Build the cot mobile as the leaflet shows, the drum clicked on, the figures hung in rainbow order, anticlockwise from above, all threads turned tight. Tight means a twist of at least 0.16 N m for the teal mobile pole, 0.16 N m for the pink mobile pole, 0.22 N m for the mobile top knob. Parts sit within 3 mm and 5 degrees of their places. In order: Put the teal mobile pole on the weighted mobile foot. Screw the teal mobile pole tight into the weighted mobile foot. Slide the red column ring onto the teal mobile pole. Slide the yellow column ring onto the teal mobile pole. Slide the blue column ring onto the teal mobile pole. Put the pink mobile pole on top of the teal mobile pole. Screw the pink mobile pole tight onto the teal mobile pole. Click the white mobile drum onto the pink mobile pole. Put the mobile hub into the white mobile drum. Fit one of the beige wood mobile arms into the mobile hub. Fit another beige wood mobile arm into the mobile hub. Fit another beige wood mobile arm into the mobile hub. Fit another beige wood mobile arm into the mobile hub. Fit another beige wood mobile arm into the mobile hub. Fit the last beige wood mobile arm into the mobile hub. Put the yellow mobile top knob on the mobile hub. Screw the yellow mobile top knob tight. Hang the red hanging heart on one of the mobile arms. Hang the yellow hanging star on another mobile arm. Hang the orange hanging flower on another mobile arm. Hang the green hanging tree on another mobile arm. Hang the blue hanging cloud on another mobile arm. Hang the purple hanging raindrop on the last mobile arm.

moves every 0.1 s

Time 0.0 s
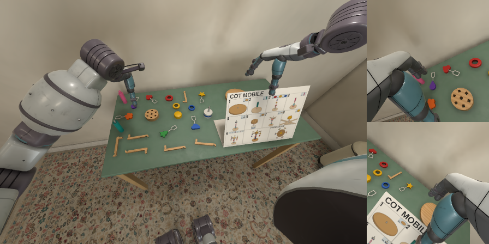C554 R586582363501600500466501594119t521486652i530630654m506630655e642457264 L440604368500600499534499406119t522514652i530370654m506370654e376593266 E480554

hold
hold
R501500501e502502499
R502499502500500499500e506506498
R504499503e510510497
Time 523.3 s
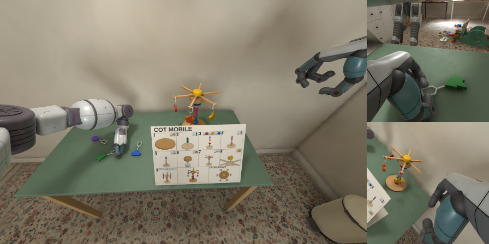C544 R608551342500600500457500590017t524532633i526584635m509554593e675537228 L399662355458587473449502586007t525461634i526422637m509445593e381561307 E498543

L500502500m500501496
L500501500t500500499i501504499m500500496
L500497500m500500496
L500490500
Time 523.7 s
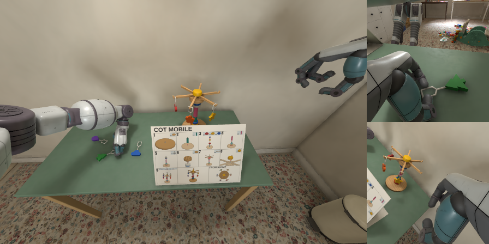C544 R608551342500600500457500590017t524532633i526584635m509554593e675537228 L399662355458587472449503586009t525464633i527424635m509446588e381561307 E498543

L500475500i500502499
L501462500m500500499e489477496
L503451501501498500500e487471495
L508446503502496500500e487471494
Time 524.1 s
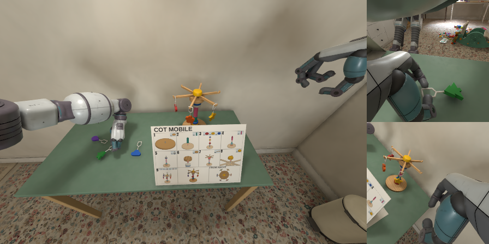C544 R608551342500600500457500590017t524532633i526584635m509554593e675537228 L400649355458587473448502586009t525464633i526424636m509446586e377553305 E498543

L516446506503491499500e489474494
L525449507505487499500e491476495
L530451508506484499500e492477495
L534453508507483499500e492480494
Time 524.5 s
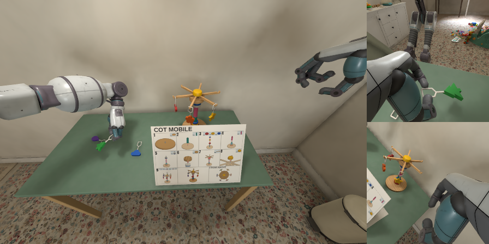C544 R608551342500600500457500590017t524532633i526584635m509554593e675537228 L409627358463589473436497577009t525464633i526424636m509446586e372542303 E498543

L536454507506483500500e494479494
L537454506506483500500e496479496
L538455506506484500500e497479496
L539456505506484500500e499479498
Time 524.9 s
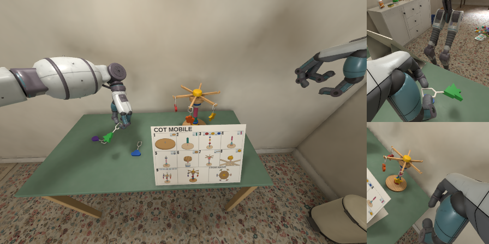C544 R608551342500600500457500590017t524532633i526584635m509554593e675537228 L422611360468591473422491562009t525464633i526424636m509446586e370534301 E498543

L540457504505484500500e500480498
L541457504505484500500e502481500
L543459504505485500500e504480501
L544461503505485500500e506480502
